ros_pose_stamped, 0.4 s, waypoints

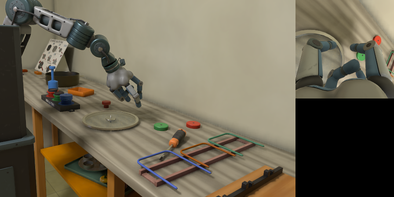R -84 -540 92, -6 -54 -84, -99 11 0, 67, tips 0 -44 157, 33 0 157, 0 43 158, 24 0 98. Base. Camera -947 62 370, 76 -60 -24, -61 -79 4
pose: {position: {x: -0.0836, y: -0.5400, z: 0.0918}, orientation: {x: 0.641, y: -0.714, z: 0.190, w: 0.210}}
gripper: {position: 0.0674}
thumb: {thumb_x: 0.0000, thumb_y: -0.0435, thumb_z: 0.1572}
index: {index_x: 0.0329, index_y: 0.0000, index_z: 0.1573}
middle: {middle_x: 0.0000, middle_y: 0.0429, middle_z: 0.1577}
ring: {ring_x: 0.0236, ring_y: 0.0000, ring_z: 0.0983}
base: {forward: 0.0000, left: 0.0000, turn_left: 0.000}

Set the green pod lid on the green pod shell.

pose: {position: {x: -0.1894, y: -0.5907, z: 0.0803}, orientation: {x: 0.549, y: -0.785, z: 0.163, w: 0.236}}
gripper: {position: 0.0672}
thumb: {thumb_x: 0.0000, thumb_y: -0.0436, thumb_z: 0.1572}
index: {index_x: 0.0329, index_y: 0.0000, index_z: 0.1579}
middle: {middle_x: 0.0000, middle_y: 0.0432, middle_z: 0.1572}
ring: {ring_x: 0.0235, ring_y: 0.0000, ring_z: 0.0983}
